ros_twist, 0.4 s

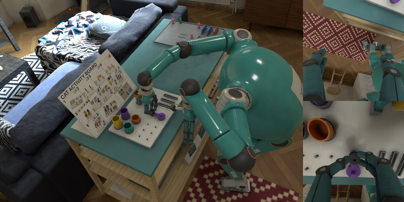R 504 197 855, 0 0 -100, -14 -99 0, 17, tips 0 -17 145, 12 16 146, -12 19 147. L 241 378 1007, 0 0 -100, 0 -100 0, 126, tips 0 75 145, 12 -74 147, -12 -74 147. Base. Camera 75 1052 1923, 30 -62 -72, -94 -29 -14

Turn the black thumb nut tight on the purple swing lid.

right_twist: {linear: {x: 0.000, y: 0.000, z: 0.000}, angular: {x: 0.00, y: 0.00, z: 0.02}}
right_gripper: {position: 0.019}
right_thumb: {thumb_x: 0.000, thumb_y: -0.035, thumb_z: 0.011}
right_index: {index_x: 0.000, index_y: 0.023, index_z: 0.006}
right_middle: {middle_x: 0.000, middle_y: 0.030, middle_z: 0.008}
left_twist: {linear: {x: 0.000, y: 0.000, z: 0.000}, angular: {x: 0.00, y: 0.00, z: 0.00}}
left_gripper: {position: 0.126}
left_thumb: {thumb_x: 0.000, thumb_y: 0.000, thumb_z: 0.000}
left_index: {index_x: 0.000, index_y: 0.000, index_z: 0.000}
left_middle: {middle_x: 0.000, middle_y: 0.000, middle_z: 0.000}
cmd_vel: {linear: {x: 0.000, y: 0.000}, angular: {z: 0.000}}
